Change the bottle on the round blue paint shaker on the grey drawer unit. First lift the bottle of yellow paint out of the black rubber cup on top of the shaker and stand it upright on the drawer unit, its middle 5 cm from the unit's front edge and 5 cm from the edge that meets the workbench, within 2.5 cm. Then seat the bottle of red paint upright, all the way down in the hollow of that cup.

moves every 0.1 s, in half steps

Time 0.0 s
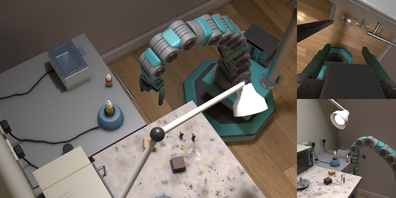C562 R508924477500600500423500564080e556860511

R501498502
R501490502497500502500
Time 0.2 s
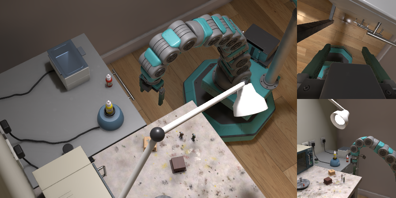C562 R508924477500600500423500564080e556860511

R500478500494502506464
R499454498487504510500
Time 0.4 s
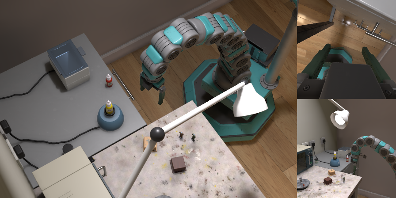C562 R508920476497600497424500565080e558859512

R496430493482504516500
R491418489477506521500
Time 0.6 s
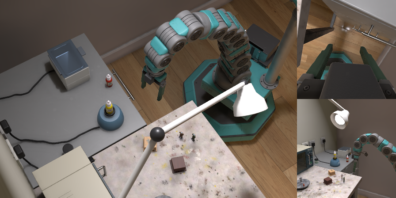C562 R508912475490599489425500566065e561856516

R484420482474508523500
R477428477472508524500
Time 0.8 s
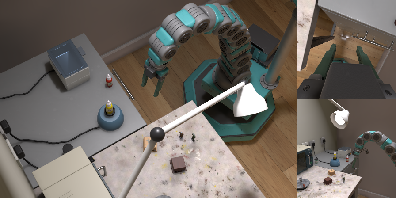C562 R506903473481596480427500568047e564854519

R472436473472506524500
R467442464473506525500
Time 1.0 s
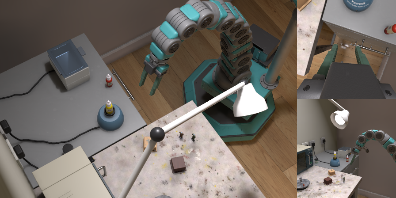C562 R502896470472592471428500570044e567852522

R462450460474508527500
R456456454474508527500
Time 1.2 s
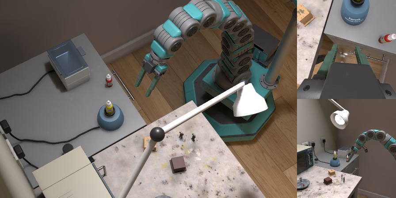C562 R498891465462585464431500572044e570852523

R452462452474508527500
R449472451474508527500
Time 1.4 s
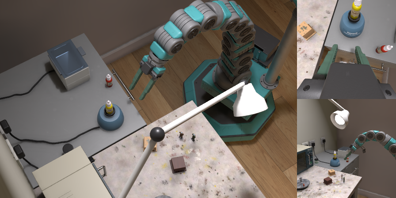C562 R492888459453578458433500574044e571852523

R449478451474508530500
R456484459476506526500
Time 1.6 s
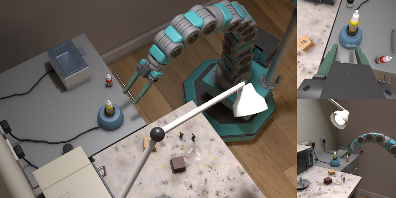C562 R487885454445569453435500576044e573853522

R468494470484504519500
R480496482491504512500
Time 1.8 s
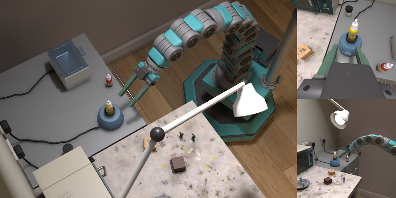C562 R484885451440563450436500577044e574854521

hold
R498500501498500501500
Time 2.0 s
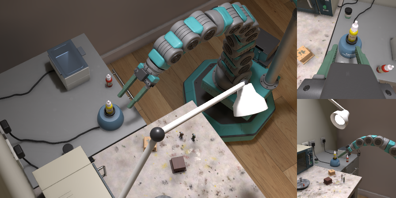C562 R484885450439562450436500577044e574854520

hold
hold
hold
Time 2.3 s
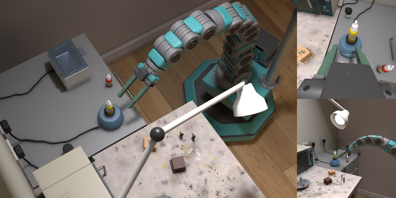C562 R484885450439562450436500577044e574854521

hold
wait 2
R491500501
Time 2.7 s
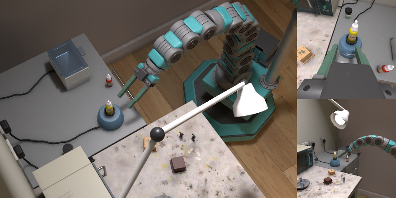C562 R483885450439562450436500577044e574854521

R480502498
R463506492
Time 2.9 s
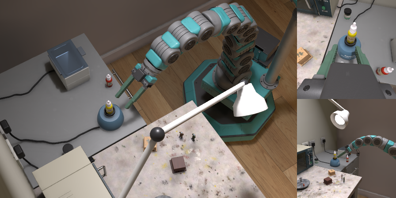C562 R480885450439562450436500577044e572855520

R450508486
R449506482
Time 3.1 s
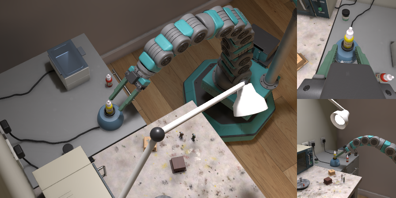C562 R475887448440562450436500577044e567856518

R459502478
R472502482
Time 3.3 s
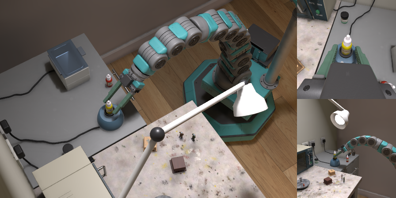C562 R470887445440562450436500577044e561858515

R484498489
hold
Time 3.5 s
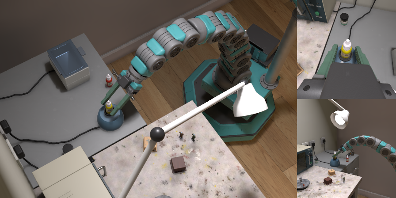C562 R469887444439562450436500577044e559859514

hold
R501498502500500500477
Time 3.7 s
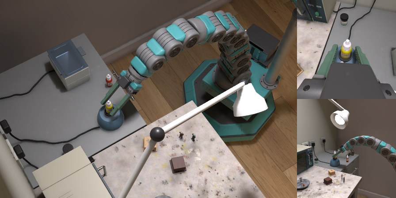C562 R469887444439562450436500577044e559859514

R500498500
hold
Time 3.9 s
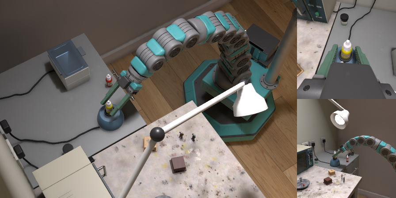C562 R469887444439562450436500577044e559859514

hold
hold
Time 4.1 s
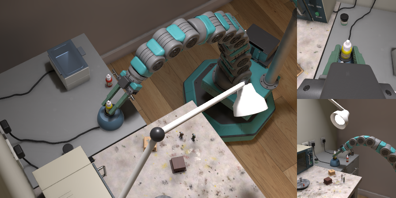C562 R469887444439562450436500577026e559859514

hold
hold
hold
